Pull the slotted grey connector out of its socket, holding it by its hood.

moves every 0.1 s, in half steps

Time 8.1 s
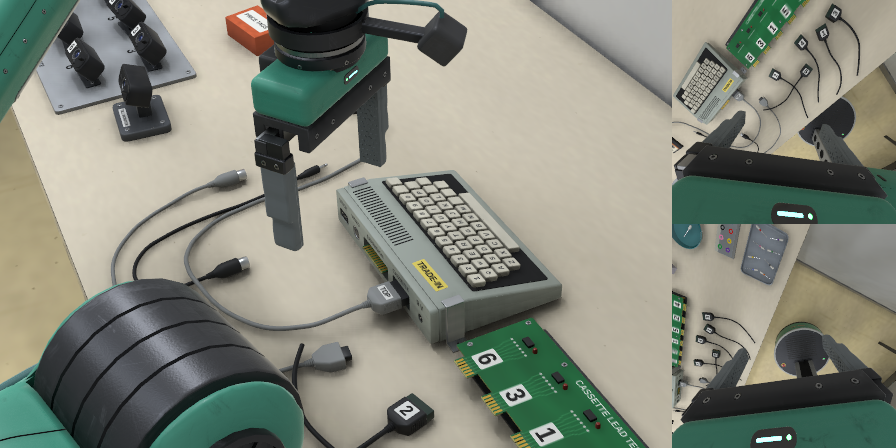C538 R478621318499600500446499416110e402578266 L489626425499600500446500416110e438586501

R496498499 L497498500500500500460
L498504509500496500460
R497498500 L502514521500488500460
L504526538500478500476
L508538553500470500500
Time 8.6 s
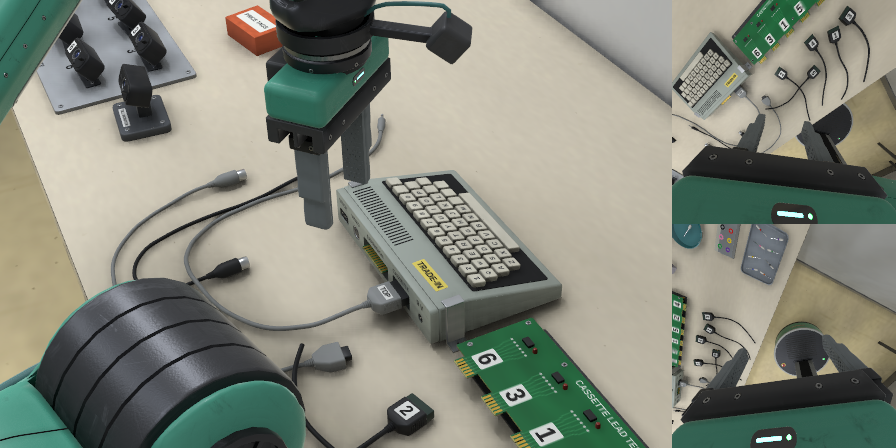C538 R478621318499600500446499416110e402578266 L490630431499600500456499410055e436589504

L507544560501466498500
L509546562501464498500
L508546559501466498500
L508548556501466498500
L508550556501466498500
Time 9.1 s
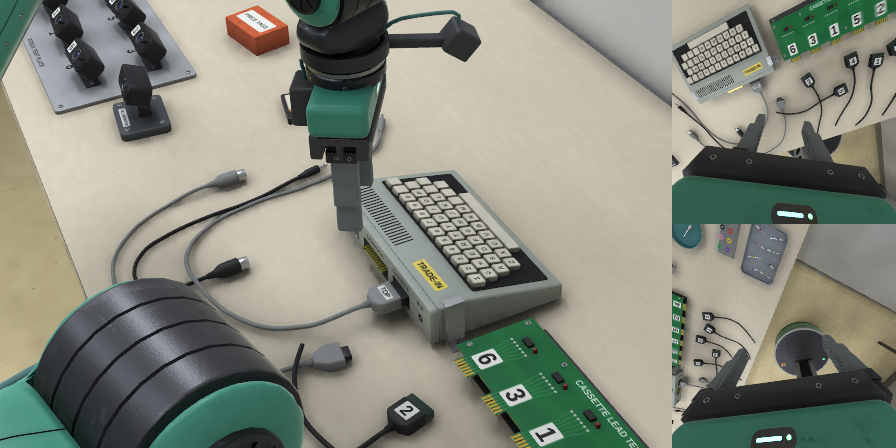C538 R478621318499600500446499416110e402578266 L493644447500600500486500401055e424589508

L508552553500466500500
L507554550500466500500
L507558548501464498500
L505560544501466498500
L506564539501466498500
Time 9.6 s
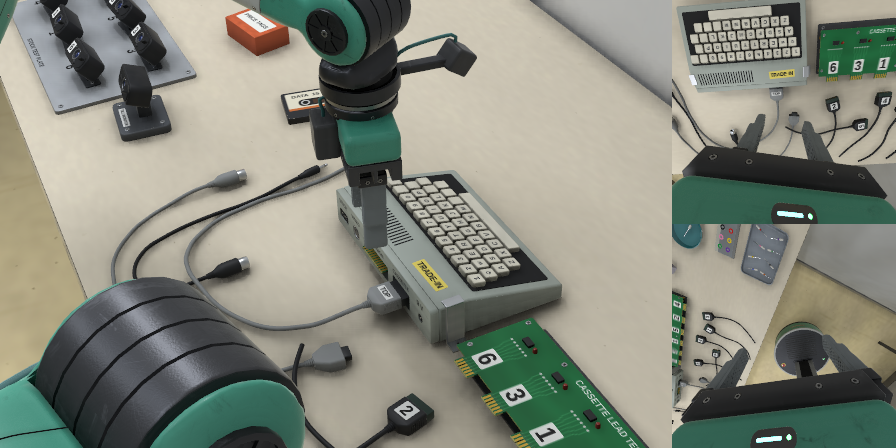C538 R478621318499600500446499416110e402578266 L495658459500600500515500401055e418587509

L504560528500468500500
L502556521500472500500
L499544512501478498500
L496532505501484498500
L497518500500490500500
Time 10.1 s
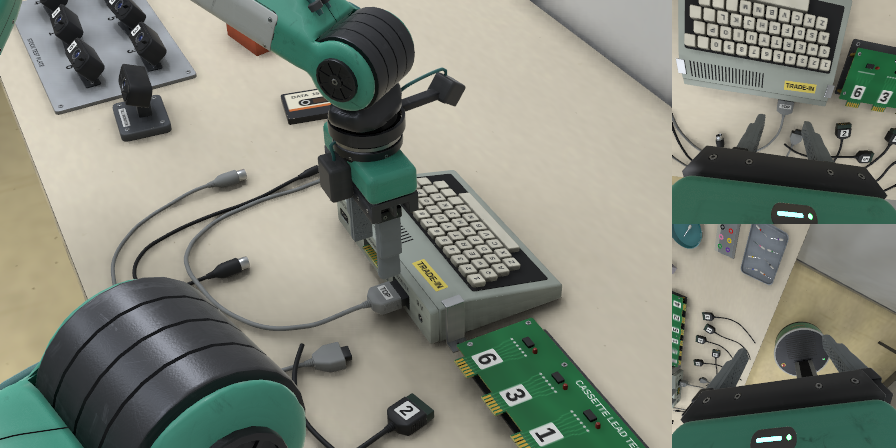C538 R478621318499600500446499416110e402578266 L496673464500600500539500408055e420587509

L498506499
hold
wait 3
L496496499
hold
L496496499
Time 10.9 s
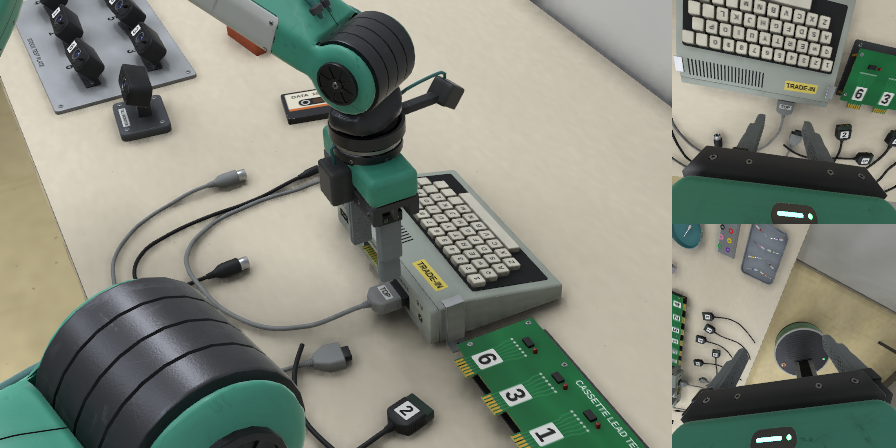C538 R478621318499600500446499416110e402578266 L496673464500600500539500408055e420587509

hold
hold
L500512500
L503528500
L503538500
L502540501501500498500
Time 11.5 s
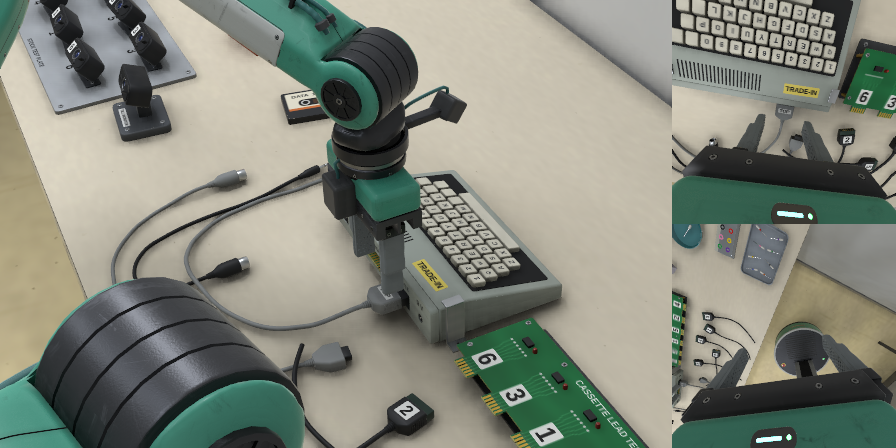C538 R478621318499600500446499416110e402578266 L497678464500600500539500408055e423589509

L502540501
L500538500
L500530500
L497520500
L497510500
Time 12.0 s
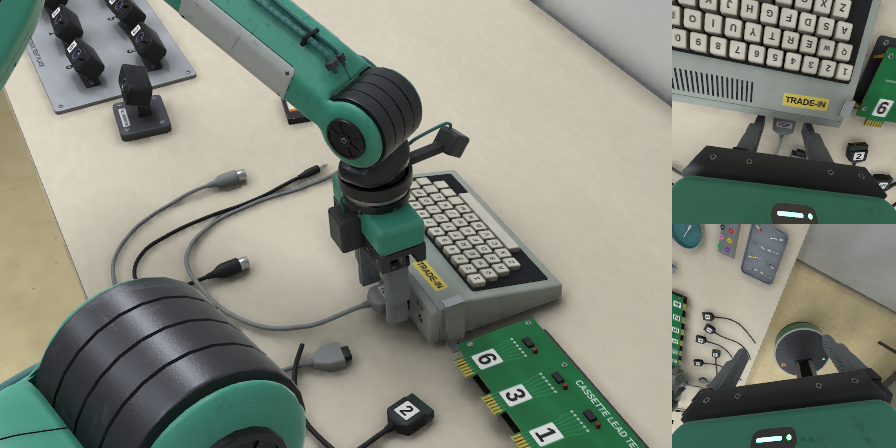C538 R478621318499600500446499416110e402578266 L498687464500600500539500408055e426591508

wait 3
L497496500500500500460
L497496500500500500460
L498498499500500500460
hold
L498498499500500500460
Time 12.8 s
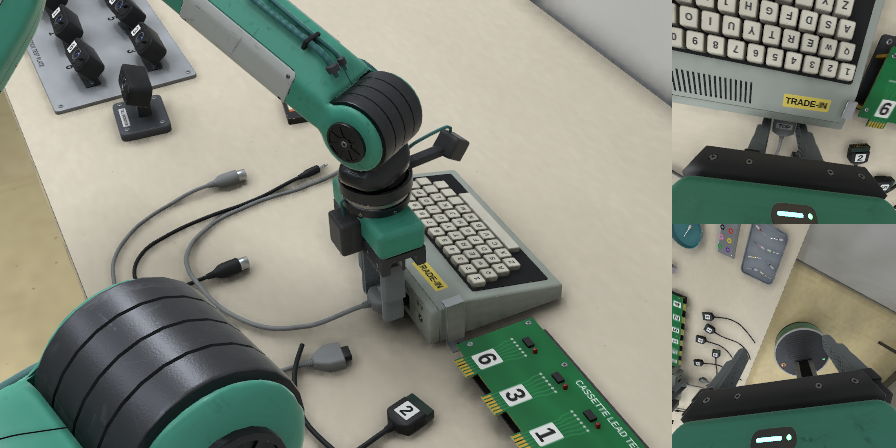C538 R478621318499600500446499416110e402578266 L498688464500600500539500408030e427591508

L497496500500500497470
hold
L497496500500500500500
L494496498
L491496496
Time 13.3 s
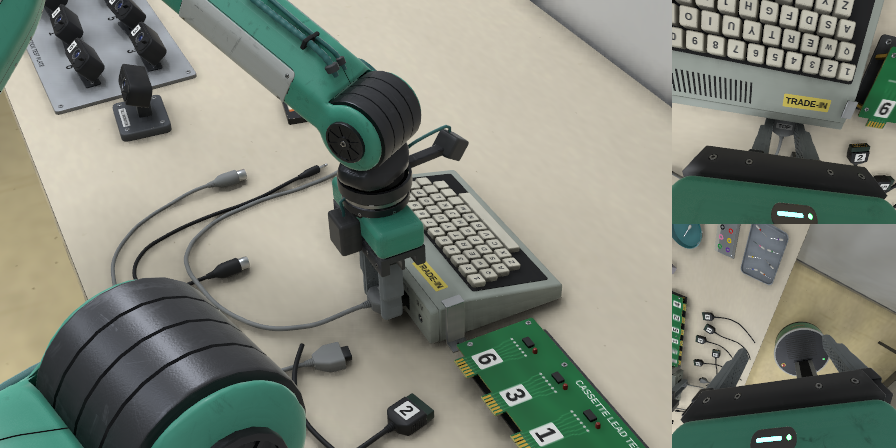C538 R478621318499600500446499416110e402578266 L498688464500600500539500408030e426591508

L483496492
L474496491
L468498486
L468498486
L473504490
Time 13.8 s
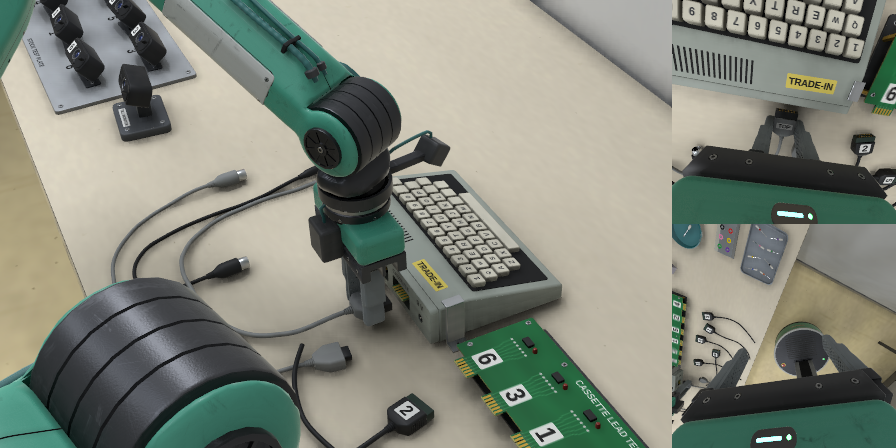C538 R478621318499600500446499416110e401578265 L493688462501600500539500408030e424589508

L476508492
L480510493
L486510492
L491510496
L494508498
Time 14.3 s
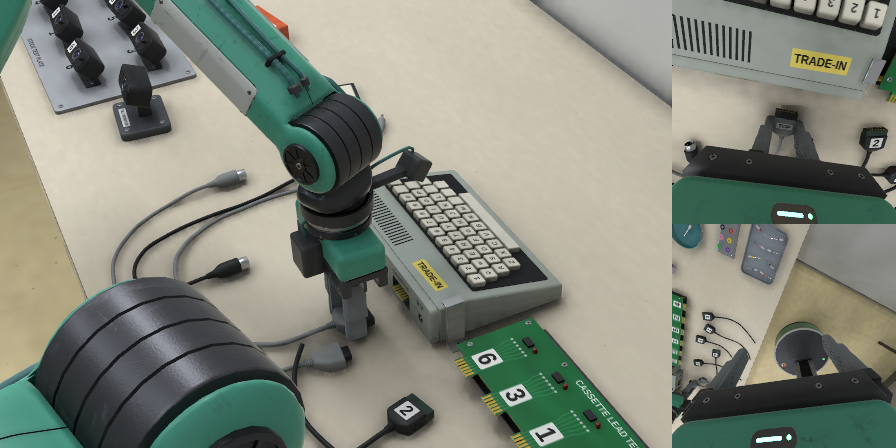C538 R478621318499600500446499416110e402578266 L488691460500600500539500408030e424588508

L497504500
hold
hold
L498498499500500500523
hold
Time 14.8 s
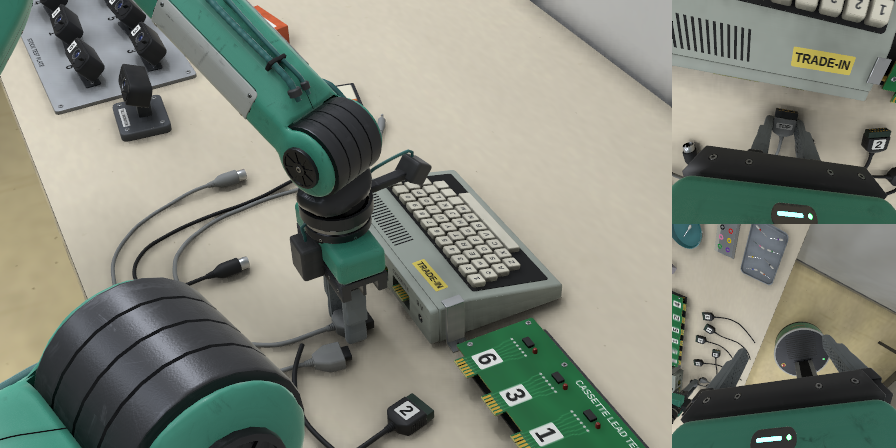C538 R478621318499600500446499416110e402578266 L488692460500600500539500408042e424589508

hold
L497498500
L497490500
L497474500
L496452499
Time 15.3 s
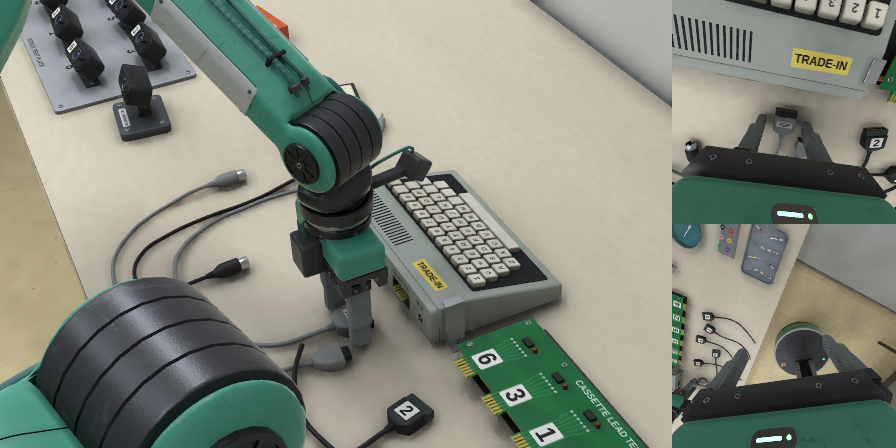C538 R478621318499600500446499416110e402578266 L488691460500600500539500408053e423588508

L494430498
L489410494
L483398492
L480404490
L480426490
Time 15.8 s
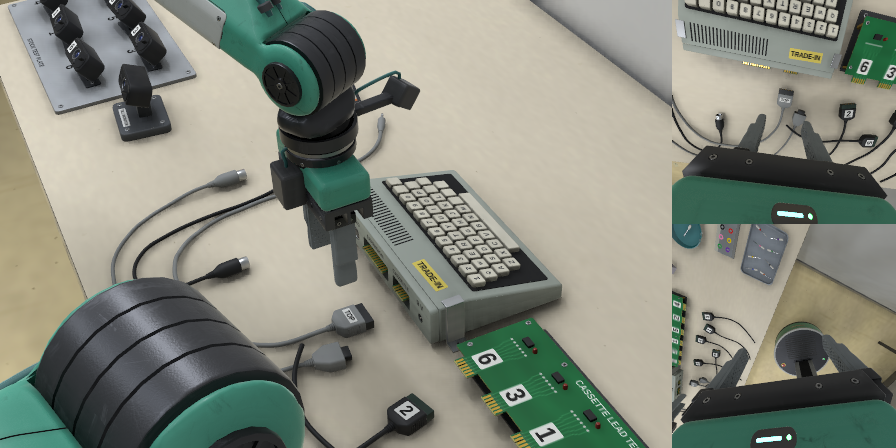C538 R478621318499600500446499416110e402578266 L485667459501600500539500408053e412581507

L485456494
L491480498
hold
hold
hold
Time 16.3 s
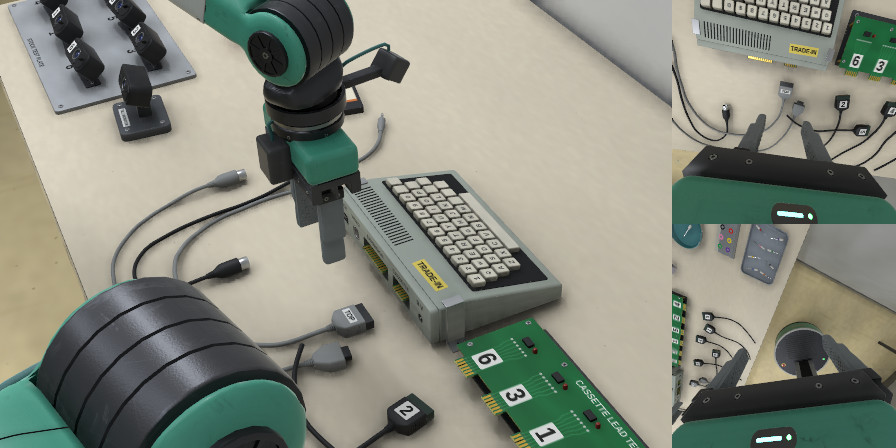C538 R478621318499600500446499416110e402579266 L484662458500600500539500408053e409579507

hold
hold
hold
hold
hold
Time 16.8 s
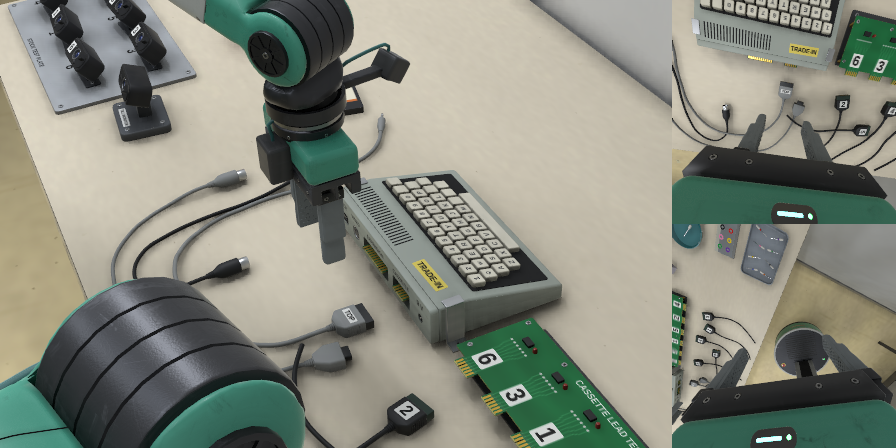C538 R478621318499600500446499416110e402579266 L484662458500600500539500408053e409579507

done
